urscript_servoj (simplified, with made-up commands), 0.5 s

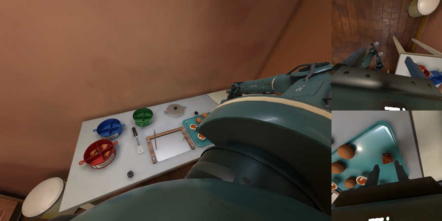R joints 63 103 -103 72 -70 55 -2, 189 -706 60, 1 0 -100, -60 -80 0, 42. L joints 92 80 -86 123 -86 96 -78, 355 339 238, -1 0 -100, 86 -52 -1, 110. Torso joints 487. Base. Head -44 42. Camera 89 -59 572, 53 -52 -67, -70 -71 0
right: servoj([1.1042, 1.8029, -1.7944, 1.2612, -1.2133, 0.9645, -0.0276])
right: rq_move(157)
left: servoj([1.6123, 1.3882, -1.4972, 2.1441, -1.4985, 1.6671, -1.3543])
left: rq_move(0)
set_torso([0.487])
set_base([0.000, 0.000, 0.0000])
set_head([-0.7743, 0.7283])

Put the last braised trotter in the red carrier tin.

right: servoj([1.0977, 1.7714, -1.8333, 1.2167, -1.1738, 0.9359, -0.0696])
set_head([-0.7719, 0.7272])
